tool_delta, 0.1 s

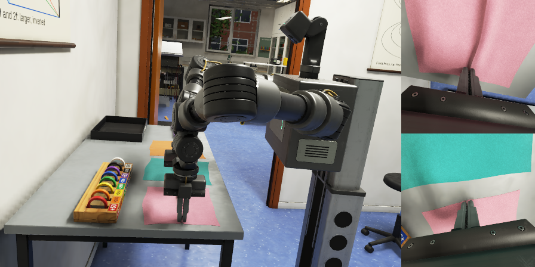R -36 450 1030, 0 100 0, 100 0 9, 2. L -13 450 813, 0 100 0, 100 0 10, 2. Base. Camera 464, 2 25 97, 100 -9 0

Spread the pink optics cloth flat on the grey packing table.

R500499504500500500498 L499499504500500500501
